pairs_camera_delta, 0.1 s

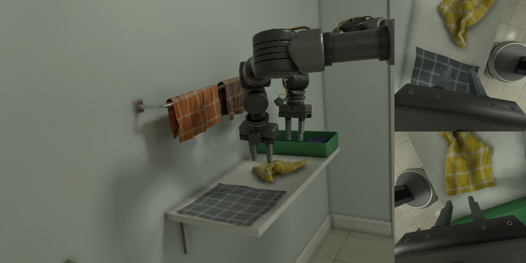R 358 21 1512, 1 99 11, -74 -7 67, 38. L 204 82 1295, 18 85 50, 87 11 -49, 39. Base. Camera 1339, -12 -97 -23

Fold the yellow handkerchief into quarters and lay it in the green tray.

R: position x=-1 y=+3 z=-1 rotation rx=+1.0 ry=+0.5 rz=-0.4 | L: position x=+9 y=+1 z=+2 rotation rx=+2.3 ry=-6.4 rz=-2.5 | base forward=+0 left=+0 turn_left=+0.0
